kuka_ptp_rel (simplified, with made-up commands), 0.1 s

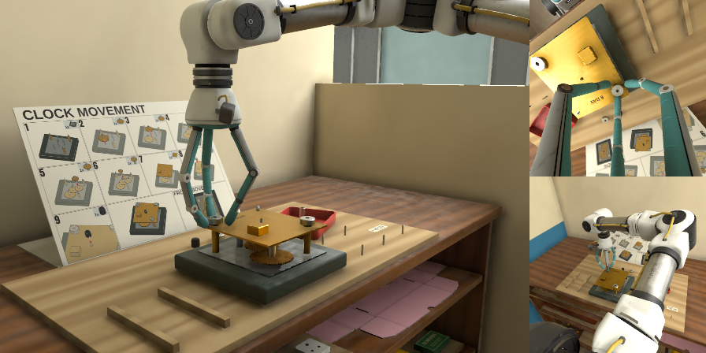R joints 115 14 -105 94 107 -79 46, 600 57 101, 0 0 -100, 86 51 0, 31, tips 0 -22 199, 19 11 200, -19 11 200. Torso joints 257. Base. Camera 31 577 320, 65 -73 -20, -75 -67 0

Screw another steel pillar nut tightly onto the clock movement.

PTP_REL {A1 -0.86, A2 0.19, A3 1.15, A4 0.06, A5 -1.03, A6 -0.98, A7 -11.74}
GRIP(30.8)
